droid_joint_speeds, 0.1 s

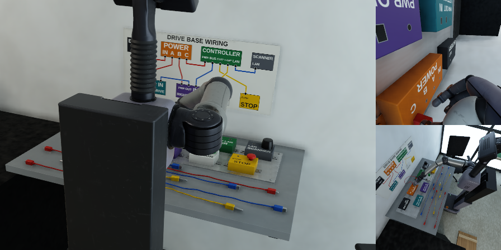R joints 100 -3 44 58 -24 -5 -83, 651 145 73, 65 1 -76, 2 100 3, 14, tips 13 21 104, 13 58 105, 6 36 62, -8 34 55. Torso joints 771. Base. Camera -851 -412 735, 88 28 -38, 32 -94 5

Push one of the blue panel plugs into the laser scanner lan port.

[0.46, -0.05, -0.15, 0.32, 0.44, -0.50, 0.60, 0.81, 0.000, 0.000, 0.000, 0.000, 0.000, 0.000, 0.000, 0.000, 0.000, 0.000, 0.000, 0.000, 0.000, 0.000, 0.000, 0.00]
